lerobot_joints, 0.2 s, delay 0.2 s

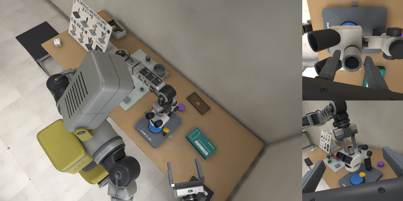R joints 122 141 -114 122 -29 73 -77, 253 -348 360, 55 83 -7, 83 -56 -1, 110. L joints 85 -2 -83 86 -96 97 167, 383 -91 252, 1 0 -100, 99 -17 1, 46. Torso joints 457. Base. Camera 45 -296 1170, 33 28 -90, 75 -65 7
{"right_j1.pos": 121.8, "right_j2.pos": 140.5, "right_j3.pos": -113.9, "right_j4.pos": 121.8, "right_j5.pos": -29.2, "right_j6.pos": 73.0, "right_j7.pos": -77.3, "right_grip.pos": 100, "left_j1.pos": 85.1, "left_j2.pos": -1.8, "left_j3.pos": -82.9, "left_j4.pos": 85.7, "left_j5.pos": -95.8, "left_j6.pos": 97.0, "left_j7.pos": 167.1, "left_grip.pos": 42, "t1.pos": 457.0, "forward.pos": 0.0, "left.pos": 0.0, "turn_left.pos": 0.0}

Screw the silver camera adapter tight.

{"right_j1.pos": 121.8, "right_j2.pos": 140.5, "right_j3.pos": -113.9, "right_j4.pos": 121.8, "right_j5.pos": -29.2, "right_j6.pos": 73.0, "right_j7.pos": -77.3, "right_grip.pos": 100, "left_j1.pos": 85.2, "left_j2.pos": -1.7, "left_j3.pos": -83.0, "left_j4.pos": 85.7, "left_j5.pos": -95.7, "left_j6.pos": 96.9, "left_j7.pos": 163.8, "left_grip.pos": 0, "t1.pos": 457.0, "forward.pos": 0.1, "left.pos": -0.1, "turn_left.pos": 0.0}
